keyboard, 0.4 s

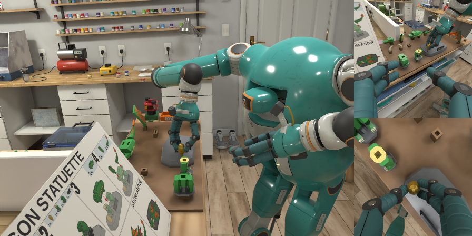R -5 420 838, -17 96 -24, -78 2 63, 13, tips 0 -16 145, 12 15 146, -12 14 146. L 138 311 593, -69 43 58, 62 -4 78, 50, tips 0 34 146, 12 -33 147, -12 -33 147. Base. Camera 1372, -2 36 93, 100 5 0

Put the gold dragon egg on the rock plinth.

R> f9 x13
